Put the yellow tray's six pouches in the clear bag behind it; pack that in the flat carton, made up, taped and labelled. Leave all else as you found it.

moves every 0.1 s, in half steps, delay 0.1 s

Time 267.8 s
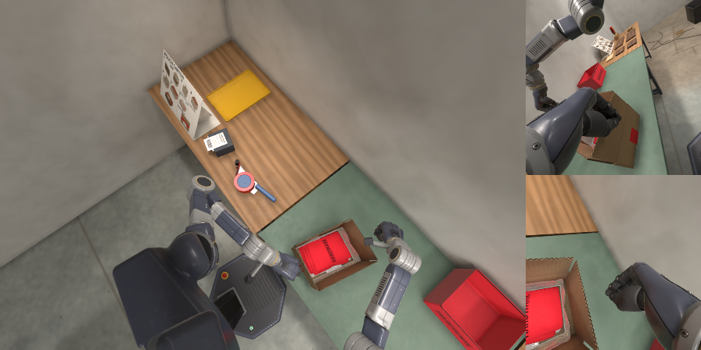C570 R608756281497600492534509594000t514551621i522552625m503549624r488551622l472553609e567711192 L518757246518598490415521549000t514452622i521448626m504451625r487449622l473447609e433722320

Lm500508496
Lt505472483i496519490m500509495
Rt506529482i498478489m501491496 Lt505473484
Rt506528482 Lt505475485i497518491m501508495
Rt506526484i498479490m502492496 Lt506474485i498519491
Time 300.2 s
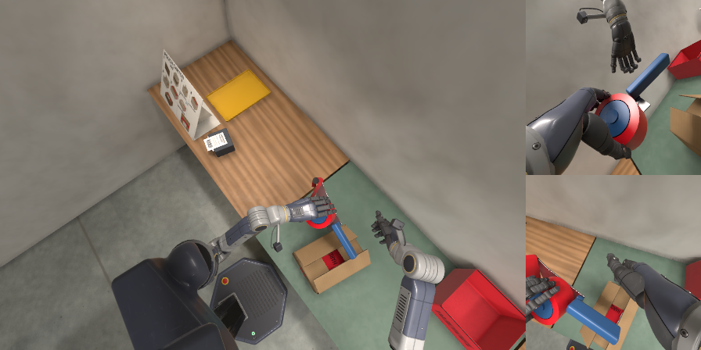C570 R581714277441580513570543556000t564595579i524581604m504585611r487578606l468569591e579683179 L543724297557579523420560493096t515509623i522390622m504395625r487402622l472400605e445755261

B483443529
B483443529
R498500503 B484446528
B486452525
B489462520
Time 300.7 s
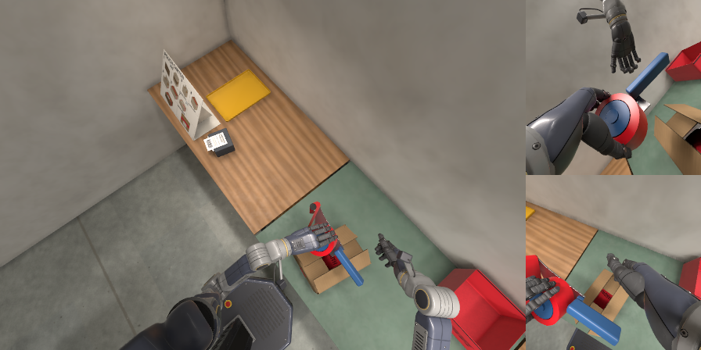C570 R582713258440580507564543564000t564595579i524581604m504584611r487578606l468569591e589683162 L542724273554579529421560485096t516509623i521389622m504395625r487402622l472400605e447755229

B492473514
B496485508
hold
Lt495472500
hold
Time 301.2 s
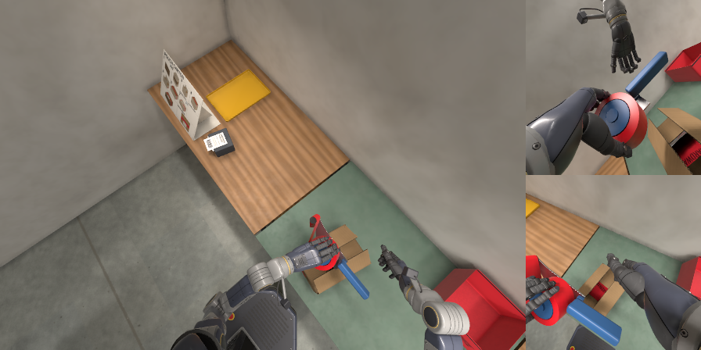C570 R583713251439580504561543567000t564595579i524581604m504584611r487578606l468569591e595683155 L543724264552579532422560481096t517508624i521388621m504394625r487401622l472400605e450755215

hold
hold
hold
Lt494472500m504520500r504509501
hold
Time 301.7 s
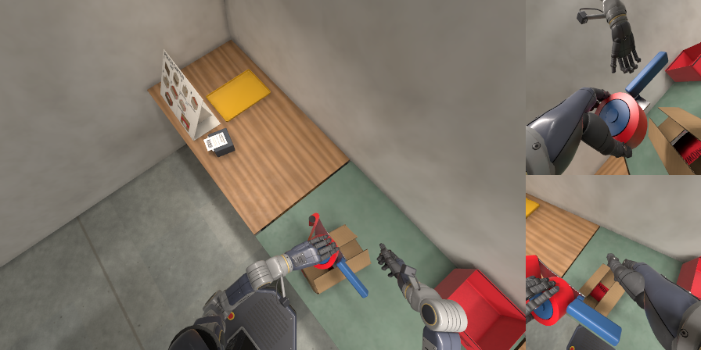C570 R583713251440580504561543567000t564595579i524581604m504584611r487578606l468569591e595683155 L542724265553579532422560481096t517508624i521388621m504394625r487401622l472400605e450755215

hold
hold
R462524488501492498500 Lt493472500
R430550478504486498500
R424552472503490499500
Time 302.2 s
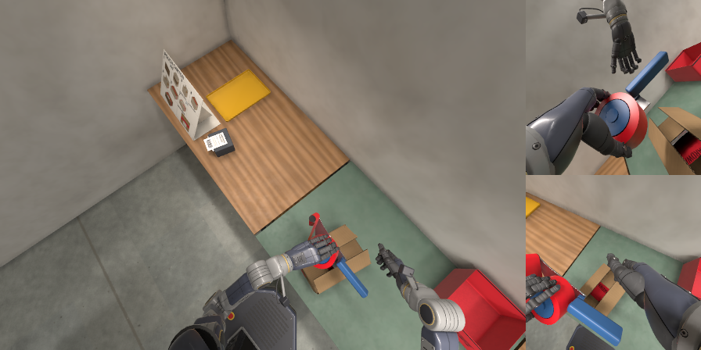C570 R579716251440580502559543568000t564595579i524581604m504584611r487578606l468569591e595685154 L542724265553579531422560481096t517508624i521388621m504394625r488400622l472400605e450755215

R431542470e505526479
R434536469
R438532470
R455520474
R470506480
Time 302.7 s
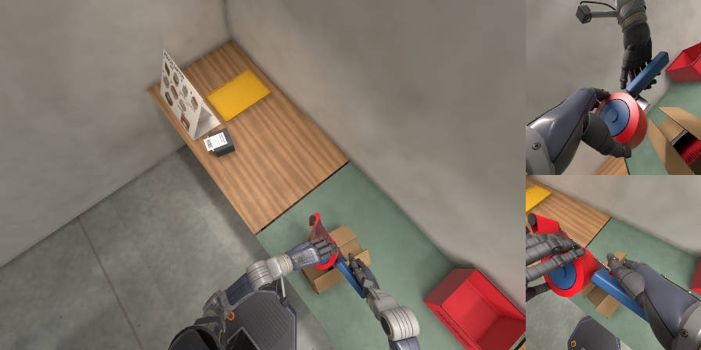C570 R561728243440580501556542571000t564595579i524581604m504584611r487578606l468569591e596694149 L542724265553579531422560481096t516508623i521388621m505394625r488400622l472400605e450755216

R485500487
Ri499499500
Rt499501500
Rt500500501m500487494r501489494
Rm500485492r501487492
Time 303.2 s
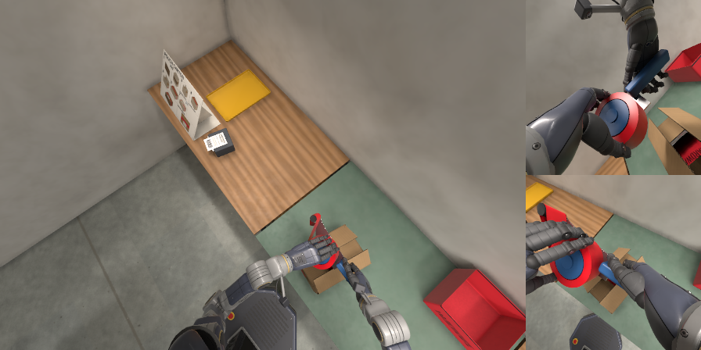C570 R557729241440580500556542571000t564596579i523581605m504584611r487578606l468569591e596695147 L542724265553579531422560482096t515508623i521388621m505394625r488400622l472400605e450755216

Rm500486492r500487492
Rm501488490r500489491
Rm501490490r500490490 Lt496473501i494536507r503510502
Rm500491489r500492489
Rm500493489r500493489 Lt496473500i495538506r503509501
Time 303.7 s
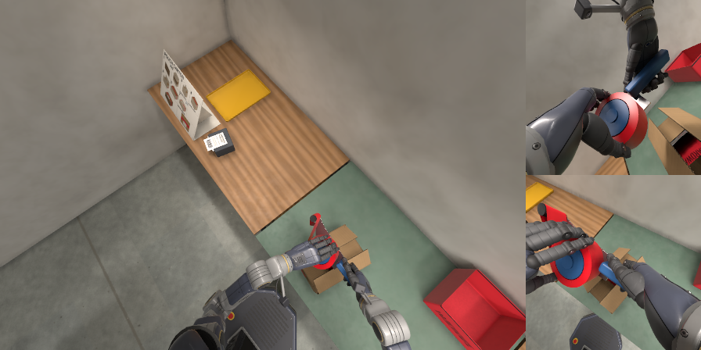C570 R557729241440580500556542571000t565595580i523581605m505563597r488559592l468569591e596695147 L542724265553579531422560482096t515508623i521388621m505394625r488400622l472400605e450755216

Rm500493489r500494489 Lt496471501i495534506m502517501r503505501
Ri500495496m500500499r500496494l501496496
Rt499501500i500493495m500499499r500500499l501495496
Ri500493496m500499498r500499499l501495496 Lm502516500r503504500
Ri500493497r500499498l501496498
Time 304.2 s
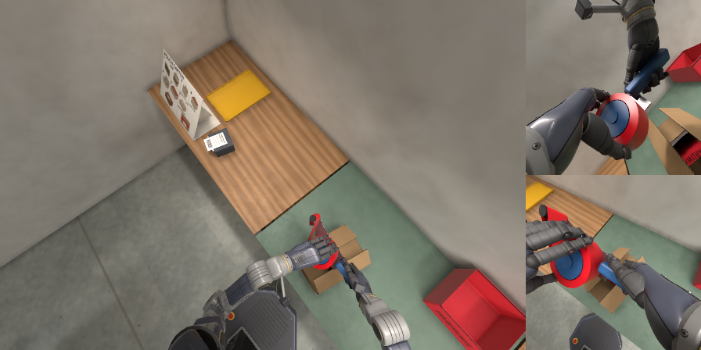C570 R557729241440580500556542571000t564596580i522577602m505557588r488551580l469566588e596695148 L542724265553579531422560481096t515509623i520390622m505395625r488402624l472400605e450755216

Ri500493496m500498496r500499497l501496498
Ri500493496m500498496r500499497l500496497
Rt501499500i500493496m500498496r500499497l500496497
Rm500498496r500499497
R499494497m500498496r500499497 Lt498472501i496536506m502518500r502506501
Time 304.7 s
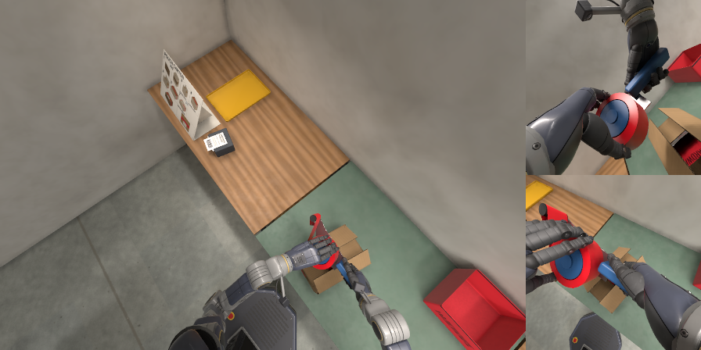C570 R557729241440580500556542571000t564596580i522571600m505554584r488549578l469559584e596695148 L542724265553579531422560482096t515508623i520389622m505395625r488401623l472400605e450755216

Ri500496497r500499497l500498499
Ri500496497m500498496r500499497
Ri500496497r500499497
Ri500496497r500499497l501499499
Ri500496497m500498496r500499497l501499499
Ri500496497r500499497 L498496496500500500500m502518500r502505501
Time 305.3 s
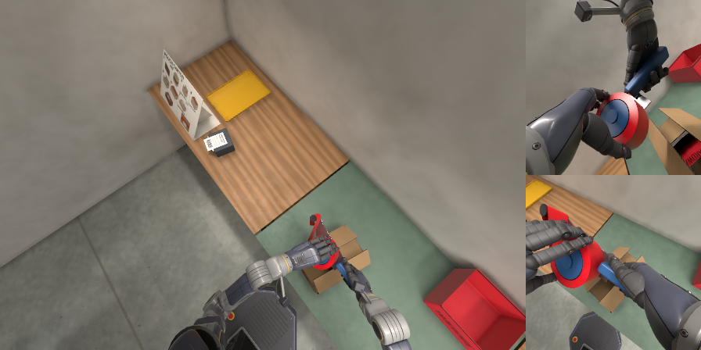C570 R557729241440580499556543571000t564596579i522568598m505551583r488547576l470556582e596694148 L542724265553578531422560482096t516509623i520389622m505395625r488401624l472400605e450755215

Ri500496497r500499497l500499499
Ri500496497m500499496r500499497l500499499
Ri500496497m500499496r500499497
Ri500496497l500499499
Ri500496497m500499496r500499497l500499499
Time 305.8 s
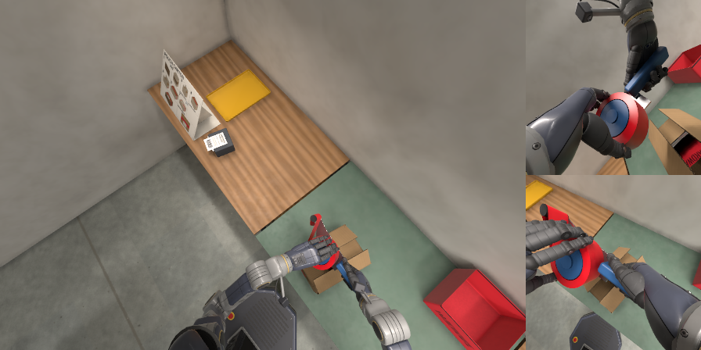C570 R557729241440580499556543571000t565596579i522564596m505549581r488545575l470555581e596694148 L542723264554578531422561482096t516508623i520389622m505395625r488401624l472400605e450755215

R498496499i500496497m500499496 L498502499t497474502i498528506m501516500r502503500
Ri500496497r500499496l500499499 Lt499488501i498514504m501507500r501501500
Ri500496497m500499496l500499499 Lt501500500i500499500m500499500r500499500
Ri500496497 Lt500501500i500498499m500498500r500498500l500498499
Ri500497497m500499496l500499499 Lt500504500i499499499m500498500r500497499l500496498
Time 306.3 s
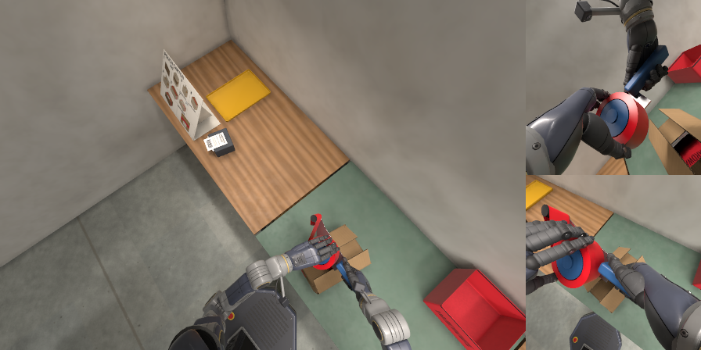C570 R557729241440580499556543571000t565596579i522560594m505549581r488544574l470553579e596694148 L542724265554578531423561482096t516509623i521386620m505393625r488400624l472400605e450755215

Ri500497497m500499496r500499496l500499499 Lt500504499i499496497m500497498r500496498l500495497
Lt500509497i500492494m500491495r500488494l500489493
Ri501497497m500499496l500499499 Lt500516491i500483485m500486490r500479488l499485489
Ri501497497m500499496l500499499 Lt500520487i501482482m500484488r500477485l498482485
R499496497r500500496 Lt501513489i501494492m499488491r500485489
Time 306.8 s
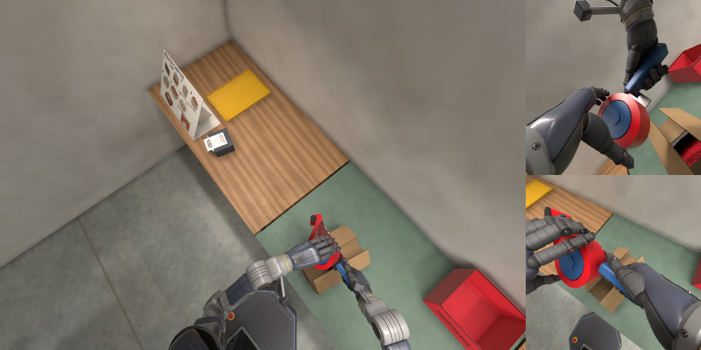C570 R557729241440580499556542571000t565596580i522559592m505547580r488543573l470552578e596694148 L542724265553578531422560482096t516524618i520376614m505382618r488383615l472387596e450755215

Ri500497497m500499496l500499499 Lt498506494i501497497r500494495l499495494
Ri500497497r500500496l500499499 Lt499501498i500502503l499497497
Ri500497497m500499496 L497498498t499500500i500502503
Ri500497497r500500496l501499499 L485478487501496503500
Ri500497497m500499496l501499499 L469450471501490503500t500499501m500501501r500500501l500499499
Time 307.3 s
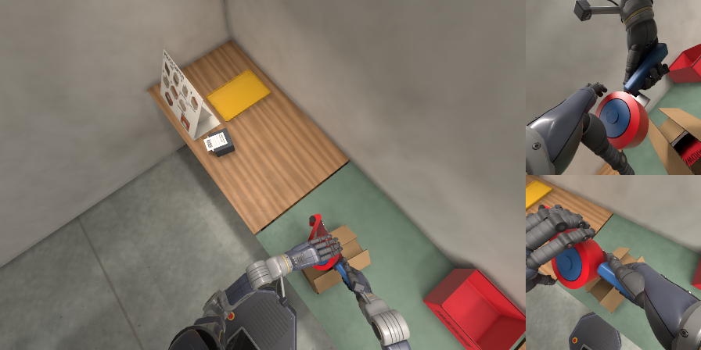C570 R557729241440580500556542571000t565595580i523557590m505546579r488542572l470551576e596694148 L542723264553579531422560481096t515534609i521373609m504373611r488373607l470378587e450755215

Ri499497496m500499495r500500496 L459438474502492501500i500501501
Rl500499499 L459440489501496503500t500499501i500503502m500502501r500501501l501502502
Rr500500496l500499498 L464456528501504506500t500497502m500501500r500503502l501502503
R500496500503500499500i501497497m500499495r500500496 L466472574502512508500t500500501m500501501
R508490510504488488500 L466478598500516510500t500495503i500504503m500504504r500505504l501503503
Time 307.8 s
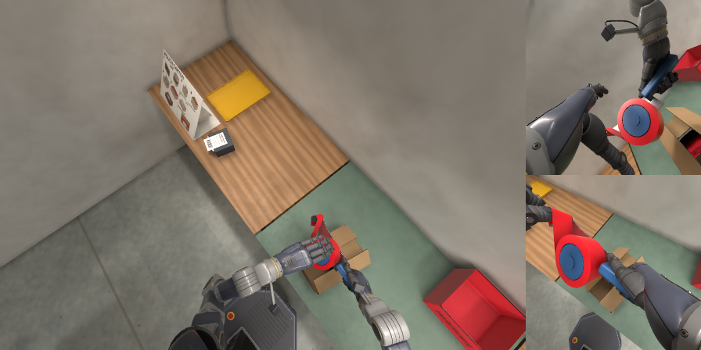C570 R557729241440580500556542571000t564596579i521556588m505545578r489541571l471549574e596694148 L532710266549580534420557481096t515532611i521376612m504375612r488375609l471379589e449750231

R520480524508474471500i501497497r500500496l500499498 L467478601500518510500t500496503i500505504r500505504l501503503
R526470530511466464500i501497496 L464480599500520510500m500505504l500502502e468446571
R528470529510464461500m500499495 L463482593502520508500t500498502e470446562
R527472528510464461500l500499498 L461484585502520508500t500498501
R527474528510464461500r500500496 L458488578500522510500t500499501i500502501
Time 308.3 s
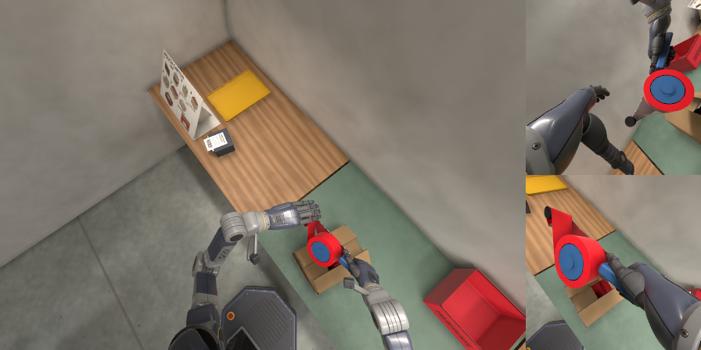C570 R564724248468594491544523587000t565596579i522554587m505544577r489540571l471548572e595686155 L522705293547585525413549496096t515527615i521381616m504380617r488380613l472384593e440736252

R530474528510466461500 L458492575502522511500t500495502i500504502m500503501
R528474526509466462500l500499498e491470516 L460494572502522511500t500499500i500502501m500502501r500502501l500502502e496470527
R528476526509464462500e493472514 L482520541501530516500t500496502i500503502m500505503r500505503l500504503e504454537
R528476526510464461500r500500496 L513556499501542523500t500497502i500499500m500499500r500506504l500505504e511466527
R529476525509466462500 L531576475505546525500t500489504i500505502m500502500r500505504l500504503
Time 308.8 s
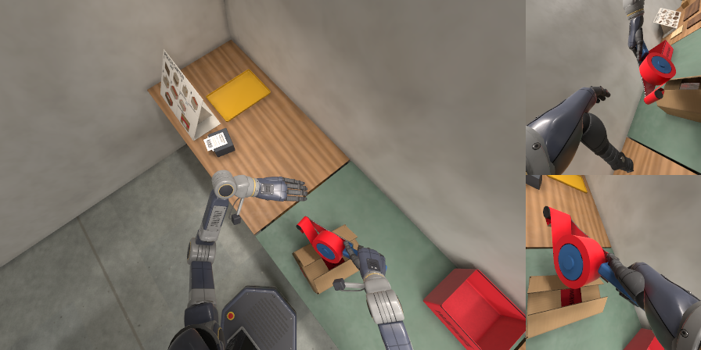C570 R574718257510599493517505598000t565595579i522554587m505543577r489540570l471547570e592678160 L514708310541590514410538521096t515523616i521384618m504384619r488383615l472387596e438723264

R530476523509466462500i500498496l500499498 L536580469505548525500t500500501i500504503m500504503l500504503
R530478523509464462500 L536580469502548526500t500493505i500511507m500511507r500505503l500505504
R527478524509464462500i500498496r500500495 L535580471502546526500t500495504m500510506r500507503l500506504
R527478524509464462500i500498496m500500495 L534580472503546524500t500492504i500511504m500512503r500512503l501508505
R527478524509466462500 L535580471503548524500t500492503i500505502m500506501r500506502
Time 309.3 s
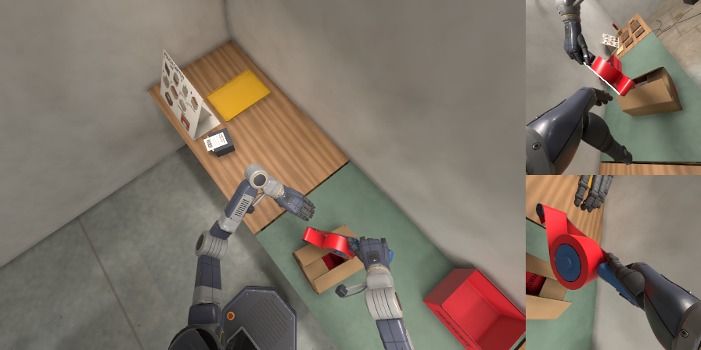C570 R584713265547588509483499598000t567595579i522553586m505543577r489539570l471546569e592674161 L523731302522598502423516561096t515514622i521394624m504393625r488391620l472395602e448718268

R530480523509466462500i500498496m500500495e503492492 L534574465503548524500t500489502i500508501m500506501r500507501l500507504
R531482522509464462500 L534566458505546525500t500490501m500506500r500505500l500505503
R531480522506464463500i500498496 L533556448504536519500t500495500m500505500l500502501e550490501
R531480522506464463500m500500495l500500498 L530546438502522511500t500498500i500502500m500504500r500504500l500502501e530508492
R531480522509464462500 L527536429t500495500i500503500r500504500e514530483
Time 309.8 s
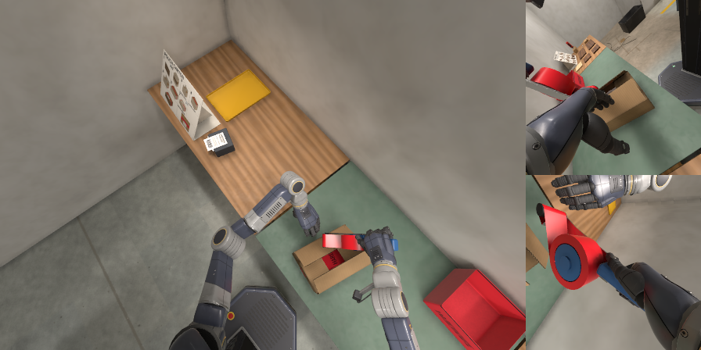C570 R594707274569564534451507587000t567595579i522552586m505543576r489539570l471546569e592673160 L532750291501600500451501587083t515502625i521404626m504403625r488402622l472403606e463714271

R530482520509464462500i500498496 L526526420500502500500t500500499i501500500m500501500r500501500l500499500e503538478
R531484522507464461500 L526518413t500495500i500502500m500502500r500502500l500501500e501538477
R534488521506464460500 L525516410t500502500i500499500e504536476
R537494521505468467500m500500495 L527516412m500501500e507532476
R539498522505474472500 L528514410e509528477
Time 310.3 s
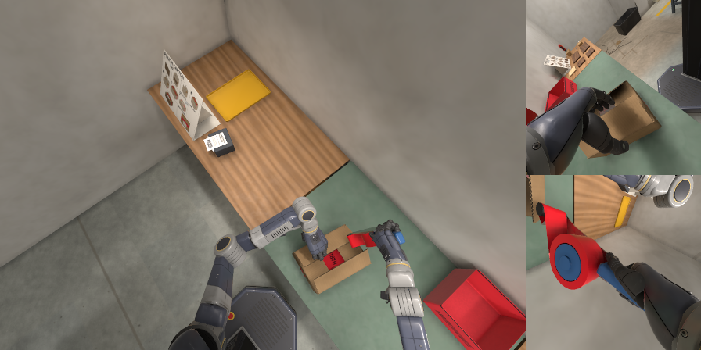C570 R603703282571534562430525567000t567595579i522552585m505542576r489539570l471545568e594674157 L539757269500600500454500589078t515499625i521406626m504406625r488405622l473407608e464724264

R542506524502484482500 L528514410
R545514526 L526514413i500501500
R545522526499498502500 L516510438
R545528523498498503500 L504502473
R530522513
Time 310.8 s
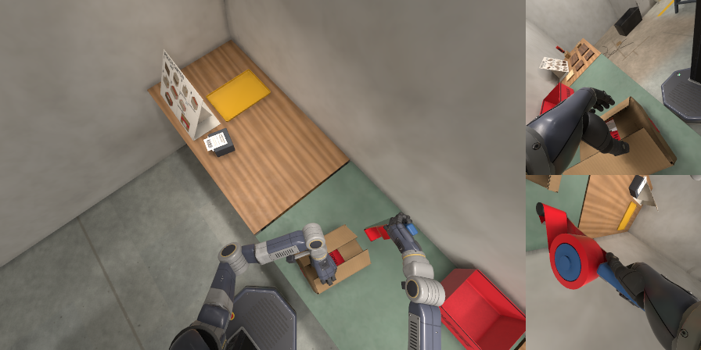C570 R617707290567527569426530560000t567595579i522552585m505542576r489539570l471545568e591684163 L546761249500600500453500589080t515501625i521406626m504406625r488405622l473408608e466732258

R508508503
R498496496500500500500
Ri500498496
hold
hold
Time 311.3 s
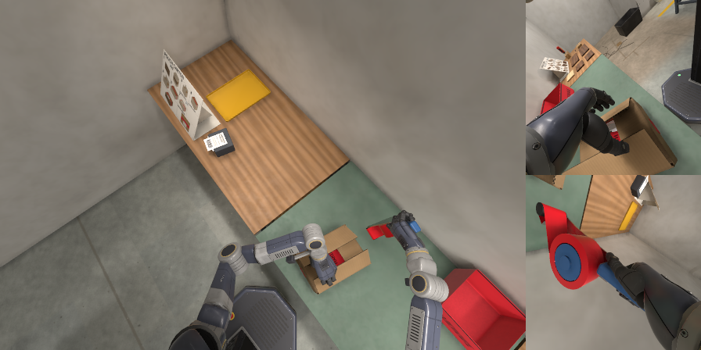C570 R620709292567528569426530560000t567595578i522552585m505542576r489539570l471545568e588688167 L546761249500600500453500589080t515501625i521406626m504406625r488405622l473408608e466732258

hold
R495496497
hold
hold
R497532493495500497500 L498532496
R499572494491498492500 L498566499
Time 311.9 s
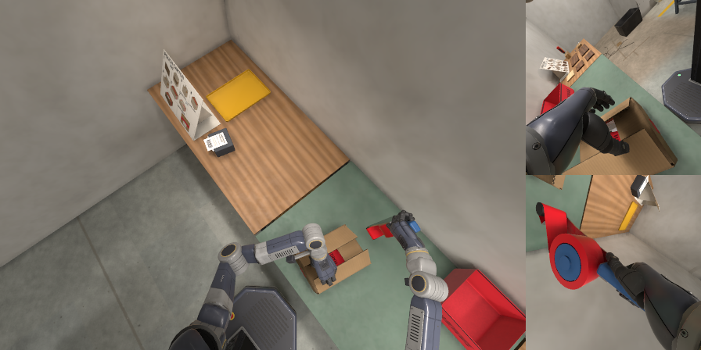C570 R619709292567528569426530560000t567595578i522552585m505542576r489539570l471545568e588688167 L546761249500600500453500589080t515501625i521406626m504406625r488405622l473408608e466732258

R496590495e486544510 L498574499
R493586495e487542505 L498568499
R490590493 L498560496500500500500
R487594491 L498550496
R485592490m500500495 L497540498
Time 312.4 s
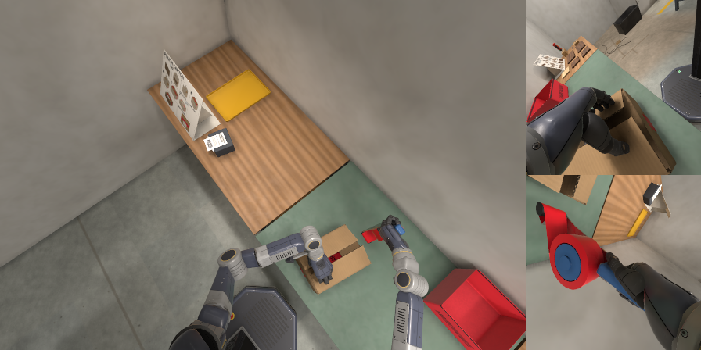C570 R619733291567528568427535558000t567595578i522552585m505542576r489539570l471545568e585699168 L546778249500600499453501588081t515501624i521406626m504405625r488405622l473408608e464737253

R485584490498500499500 L497532501
R479556488 L498524499
R477524487 L497520498
R474502485e517492482
R473494484e523480484 L496514499m499497501
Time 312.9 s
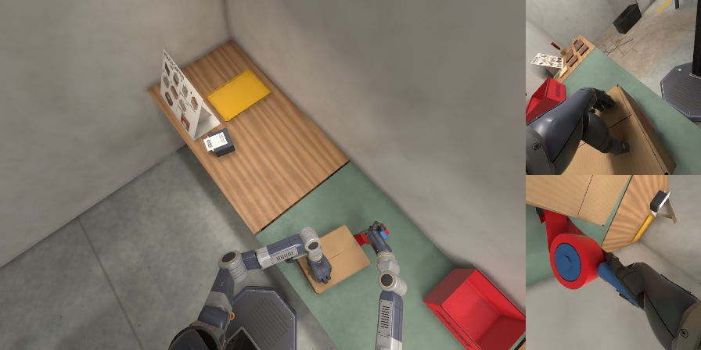C570 R614752289568528568427536558000t567595578i522552585m505542576r489539569l471545568e581711166 L546784249501600500453501589078t515500625i521406626m504408625r488405622l473408608e464738251

R477490487e519478486
R482490490t497501501i500498496e515480493
Lm500496502
hold
R492496497 Lm499495502
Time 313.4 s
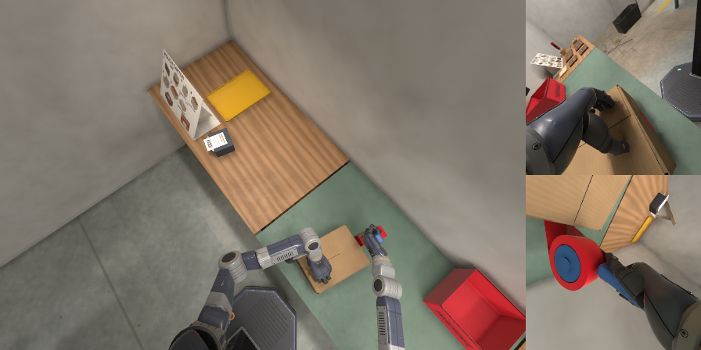C570 R610750286568525569428537558000t568594579i522551585m505542576r489539569l471545568e586707163 L546784249501600500454501589078t515500625i521406626m504408625r488405622l473408608e464738251

Lm499495501
Lt500502499
Lm499494501
R492498494
R490494493 Lm499494501
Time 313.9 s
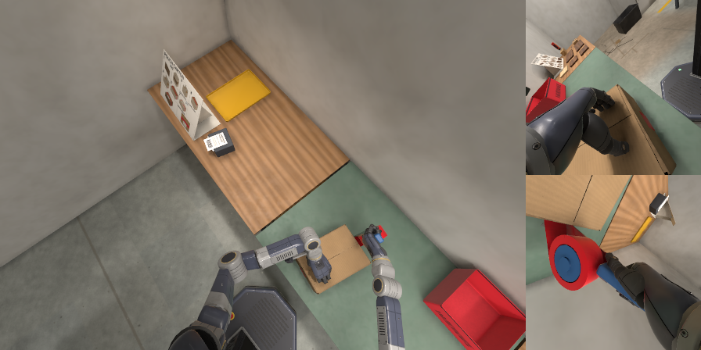C570 R610750287568525569428537558000t568594579i522551585m505542576r489539569l471545568e586707163 L546784249501600499454501589078t515500624i521406626m504407625r488405622l473408608e464738251

R492482494
R491470496 Lm499493501
R489460495 Lt500503500
R486452493497502505500e516454499
R482448490498502503500e516452494
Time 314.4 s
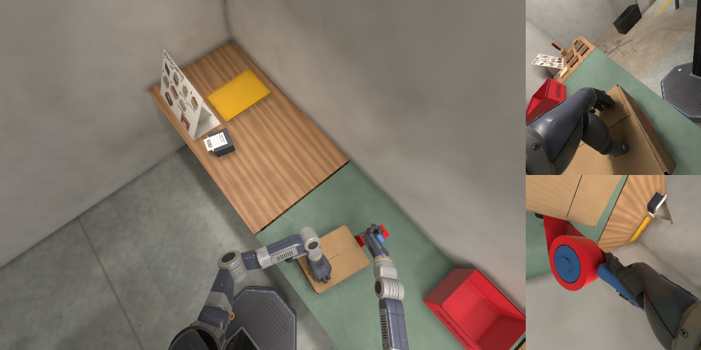C570 R609743286568524569428537558000t568594579i522551585m505542576r489539569l471545568e588702162 L546784249501600499454501589078t515500624i521406626m504407625r488405622l473407608e464738251

R482450490498502503500e512464496 Lm498492501
R482458490498502503500e509478494
R482466490498502503500e506488495
R481474489e505494493 Lt500504501
R481482489499502504500e503498495 Lm499491501
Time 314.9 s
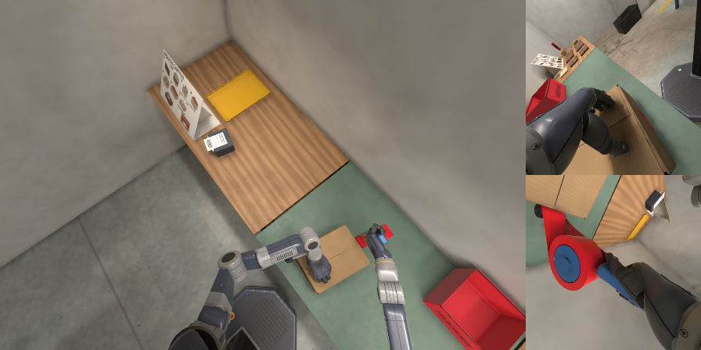C570 R607732285569520569429539559000t568594579i522551585m505542576r489539569l471545568e592695159 L546784249501600499454501589079t515500624i521406626m504407625r488405622l473407608e464738251

R482488490499502502500 Lt500504500
R484494491499500502500i500498496 Lm500495500
R484498491 Lt500492500i500504500m500501500
R482500490 Lt501481501i500509501m501505500
R479502488499502502500i500498496 Lt501475500i500512501m501507500
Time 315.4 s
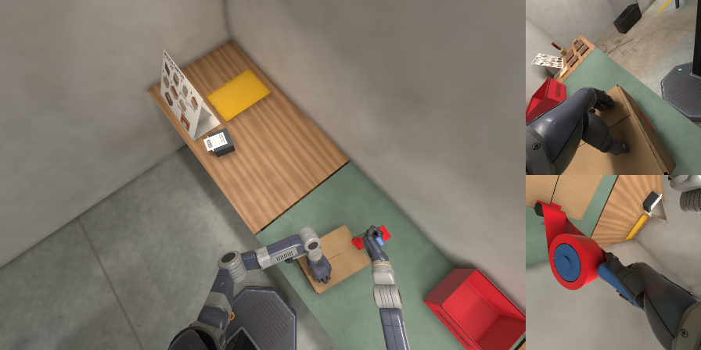C570 R603730283569519570429539559000t568595579i522551585m505542576r489539569l471545568e592696157 L546784249501600500453501588080t515501625i521408626m503404625r488405622l473407608e464738251

R476502486501502498500 Lt501479500i500509500
R485502490 Lt501484500i500506500m500505500
Lt501492500i500502500m500499500
Lt501497500i500499500m500498500
R500502500 Lt501500500i500498500m500497500
Lt501502500i500496500m500497500
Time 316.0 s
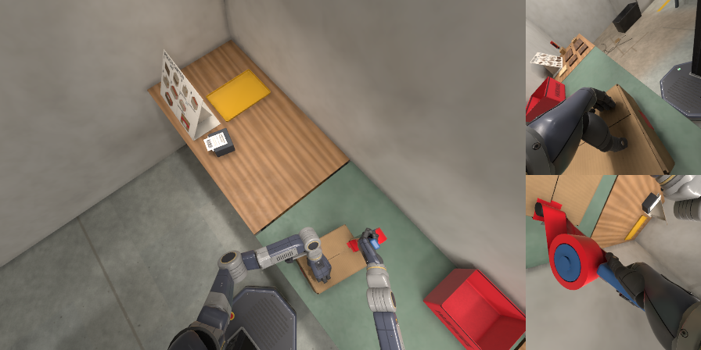C570 R599730281570519569430539560000t568595579i522551585m505542576r489538569l471545568e592701155 L546784249500600500453500588067t515493625i521412626m504410625r488405622l473407608e465738251

R498502499 Lt500503500
R493504495501500498500 Lt500504500i500495500m500498500
R479504488502500497500
R461504478503500492500 Li500494499
R446504470504500491500l500500498 Lt500504499
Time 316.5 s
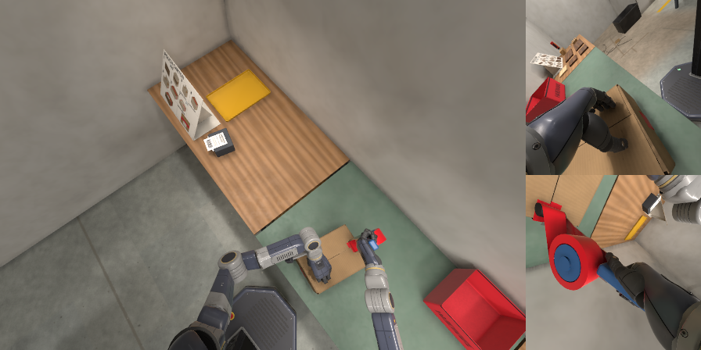C570 R597730280570517569431540560000t568595579i522551585m505542576r489538569l471545568e592703154 L546784249500600500453500589070t515494625i521413626m504407625r488405622l473407608e465738251

R434502465507500490500m500500495
R427502462508500488500 Lt501504500i500498500
R425504461506502487500
R428502463507502490500l500500498 Lm500498501
R439502468505500493500
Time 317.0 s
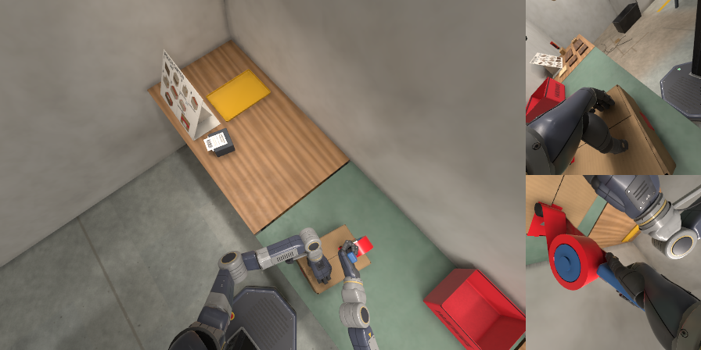C570 R579729270571506570435544562000t568595579i522550584m505541575r489538569l471545568e586720148 L546784249500600500453500589074t515496625i521407625m504408624r488405622l473407608e465738251

R464502482502500497500
Rm500500495
hold
hold
R497502501i500498496l500500498 L496496502i500499500r500499500
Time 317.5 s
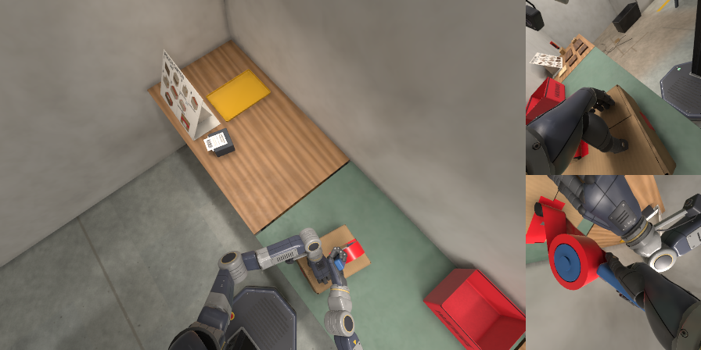C570 R571729266571502570437545563000t568595579i522550584m505541575r489538569l471545567e582726146 L546784249500600500454500589074t515496625i521407625m504408625r488405622l473406608e465738251

R497504501 L493476507t500506499i500497500m500496500r500497500l500496498e496490512
L484462530t500507499i500495500m500495500r500496500l500494498
R495504497 L472462558i500495500m500495500r500496500
R485504490502500497500 L467474579500494500500t500504500
R473506484503500495500 L468484592500488500500
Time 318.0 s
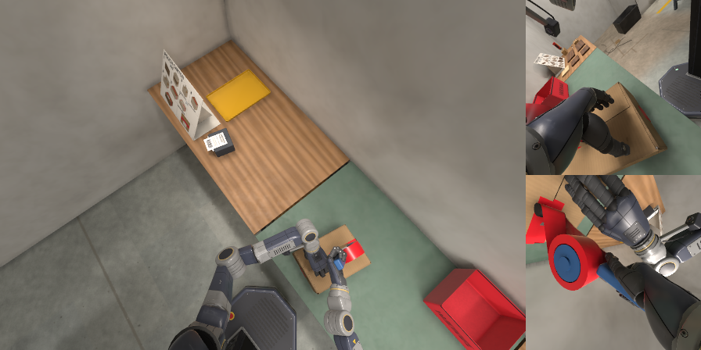C570 R570729266571502570437545563000t568594579i522550584m505541575r489538569l471545567e582726146 L542777258500600500453500588088t515504624i521401625m504401625r488401622l473402605e463735255

R457506475505500493500 L479492597500482500500
R441508466506500492500 L495498596502480501500
R425510458507500490500l500500498 L515500591502478501500
R412512452508502488500 L537498581500478500500
R403516448507502486500m500500494 L557498559502478501500e562450523
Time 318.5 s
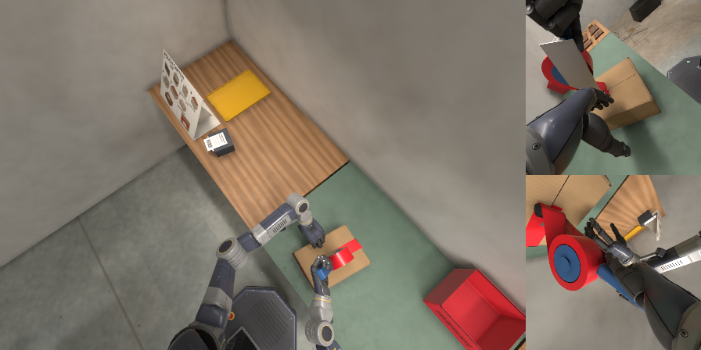C570 R555730258571490570441548565000t568594579i522550584m505541575r489538569l471545567e575735143 L541776285500600499437501578090t515506624i521400625m504401625r488401622l472401605e465727262

R396518443507500486500r500501495 L572498530503478499500e561460510
R399518443509500487500 L573498497503480499500
R407518448508500488500 L570498466503482499500
R423516457506500492500l500500498 L560504442503484499500
R439514465503500495500 L548510424501488498500
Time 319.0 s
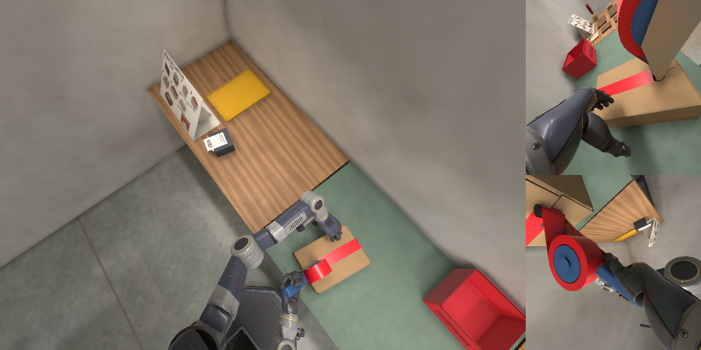C570 R529732244568473569449551570000t568594579i522550584m505541575r489538569l471544567e559747139 L560776286500600500424500565090t515506624i521400625m504401625r488401622l472401605e479720263

R457512475501500498500 L537516414
R473510484500500500500 L528520413500496500500e494530477
R482508490 L522526423e495526479
R488508492 L514530437e498524479
R490506493498500503500 L508532460e501518484
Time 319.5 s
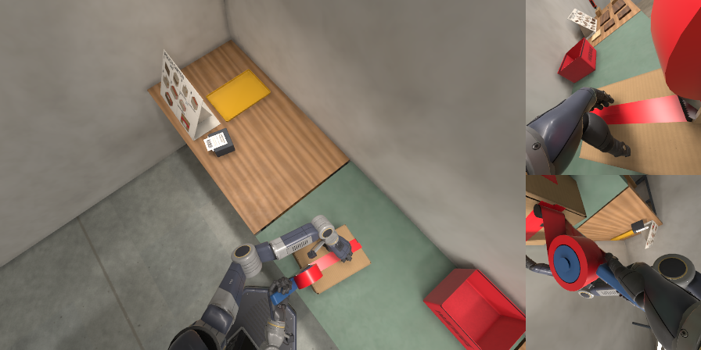C570 R521733240566467568452551571000t568594579i522550584m505541575r489538569l471544567e554749138 L568782265500600500420500561090t515506624i521400625m504401625r488401622l472401605e478729257

R487508491 L502530482e504510488
R473512484500500500500 L497524493e503504492
R460516477502500497500
R455520477503500495500 Lm500496501
R455520477503500495500 Lm500495502
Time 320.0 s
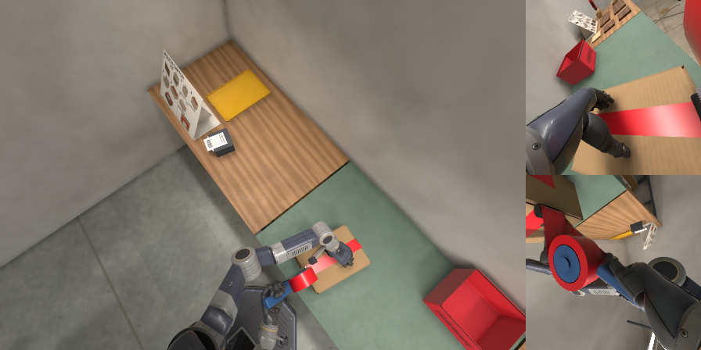C570 R514735236564462567455552573000t568594579i522550584m505541575r489538569l471544567e552750138 L569784261502600500420501560090t514507624i521400625m504404624r488401622l472401605e478731254

R463516479503500495500i500498496l500500498 Lt501498501m500494502
R473504484505500493500i500498496 Lt501498501m500493502
R485500490 Lt501498501
R496498495502500497500 Lt501498500m500492501
R501498498
